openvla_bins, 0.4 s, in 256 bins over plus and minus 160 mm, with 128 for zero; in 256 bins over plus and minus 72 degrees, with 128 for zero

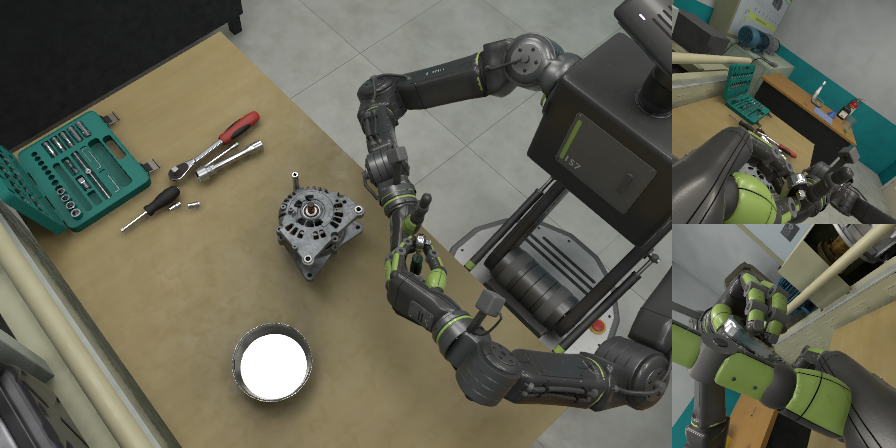R 179 81 1024, 79 56 -25, -61 74 -28, 61, tips 123 6 34, 23 80 105, 5 84 111, -13 79 106, -32 68 91. L 124 36 963, 16 -65 74, 98 16 -8, 7, tips 15 -35 124, 23 -58 126, 6 -57 125, -10 -43 56, -22 -42 51. Camera 1968, -1 -47 -88

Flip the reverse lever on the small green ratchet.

128 128 128 128 128 128 137 128 128 128 129 120 128 128 119 127 128 120 127 127 121 127 128 128 128 128 128 128 0 128 128 128 128 128 128 128 128 128 128 128 128 128 128 128
